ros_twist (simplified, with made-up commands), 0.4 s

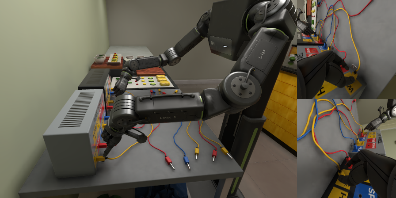R 620 -116 65, 55 -10 -83, 4 99 -9, 11, tips 14 23 104, 12 56 106, 6 37 57, -9 35 51, -18 33 46. L 626 309 65, 52 20 -83, 11 95 30, 12, tips 14 -22 104, 13 -56 105, 5 -36 59, -8 -34 51, -18 -33 47. Base. Camera 542 731 460, -11 -89 -44, -99 11 2

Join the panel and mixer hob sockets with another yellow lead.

right_twist: {linear: {x: -0.120, y: -0.082, z: -0.004}, angular: {x: 0.14, y: -0.06, z: -0.65}}
right_gripper: {position: 0.011}
right_thumb: {thumb_x: -0.003, thumb_y: 0.002, thumb_z: 0.000}
right_index: {index_x: 0.000, index_y: 0.000, index_z: 0.000}
right_middle: {middle_x: 0.000, middle_y: -0.001, middle_z: 0.003}
right_ring: {ring_x: 0.000, ring_y: -0.005, ring_z: 0.006}
right_little: {little_x: -0.001, little_y: 0.000, little_z: 0.005}
left_twist: {linear: {x: -0.137, y: -0.015, z: 0.000}, angular: {x: -0.09, y: -0.11, z: 0.49}}
left_gripper: {position: 0.011}
left_thumb: {thumb_x: 0.000, thumb_y: 0.000, thumb_z: 0.000}
left_index: {index_x: 0.000, index_y: 0.000, index_z: 0.000}
left_middle: {middle_x: 0.000, middle_y: 0.000, middle_z: 0.003}
left_ring: {ring_x: 0.000, ring_y: 0.000, ring_z: 0.003}
left_little: {little_x: 0.000, little_y: 0.000, little_z: 0.003}
cmd_vel: {linear: {x: 0.000, y: 0.000}, angular: {z: 0.000}}
